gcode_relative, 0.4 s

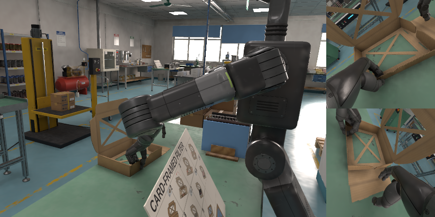R 502 -216 56, -13 -8 -99, 74 65 -15, 60, tips 15 10 125, 23 84 126, 6 84 126, -10 40 66, -21 39 59. L 452 48 18, -16 -10 -98, -99 5 15, 0, tips 13 -40 123, 20 -50 124, 6 -51 123, -10 -43 56, -22 -41 51. Base. Camera -7 856 502, 40 -89 -23, -91 -41 4

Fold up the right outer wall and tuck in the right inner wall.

T1 G91 G1 X-4.7 Y-4.9 Z-2.4 A4.4 B-3.4 C12.6 S60.0
